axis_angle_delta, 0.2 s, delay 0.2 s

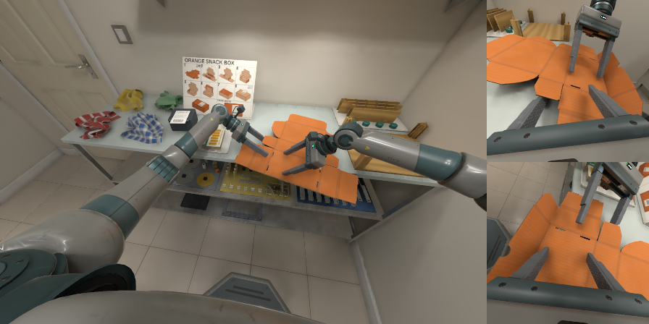R 627 -89 870, 18 57 -80, 98 -1 22, 92. L 697 7 878, -12 -85 -52, -98 0 21, 100. Base. Head 10 48. Camera 133 13 1398, 66 12 -75, 17 -98 0

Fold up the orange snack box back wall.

right position: 0.5 0.0 -0.9; rotation: -0.02 1.00 0.01 12.3
left position: 0.0 0.0 0.1; gripper: 10.0
base: 0.0 0.0 0.0
head: 0.1 0.0
